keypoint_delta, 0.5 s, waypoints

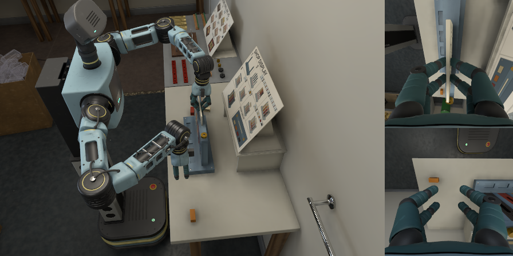R -79 940 651, -1 100 0, -10 0 99, 38, tips 19 -27 131, 19 27 131, -19 27 131, -19 -27 131. L 1 907 982, -8 100 -3, 99 8 9, 0, tips 18 7 131, 19 -8 131, -19 -8 130, -19 7 130. Base. Camera 1180, -3 73 68, 100 4 0

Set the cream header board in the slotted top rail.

R500500501500500504501500495i500500500m500500500r500500500 L502506498500500504500500504t500490495i500517492m500516491r500485492 B500500500
